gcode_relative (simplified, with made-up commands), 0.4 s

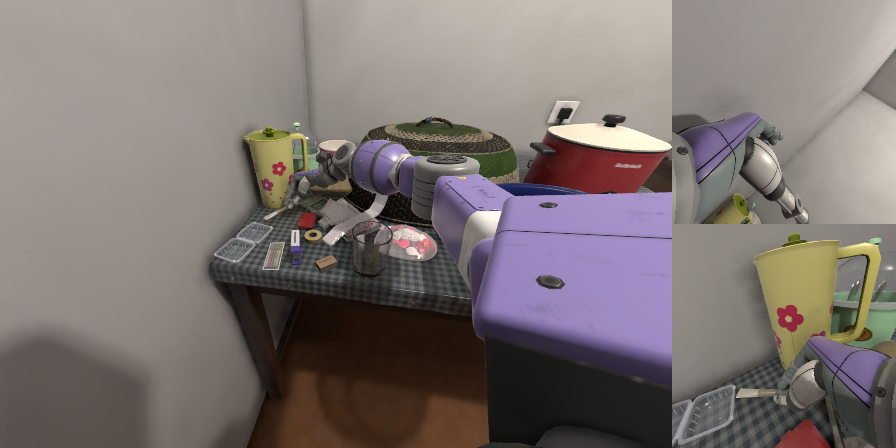R 636 -501 47, 25 61 -75, 93 -36 1, 0, tips 15 37 125, 16 56 126, 6 44 67, -10 41 60. L 455 -82 526, -9 -98 16, -95 4 -31, 96, tips 15 12 123, 21 -106 124, 4 -106 125, -13 -107 122. Camera 165 -72 408, 47 -67 -57, -82 -58 0

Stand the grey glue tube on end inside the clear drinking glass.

T1 G91 G1 X-39.8 Y5.3 Z54.9 A-13.1 B-2.2 C7.5 S0.0
T1 M100 (index) -0.2 1.4 0.5
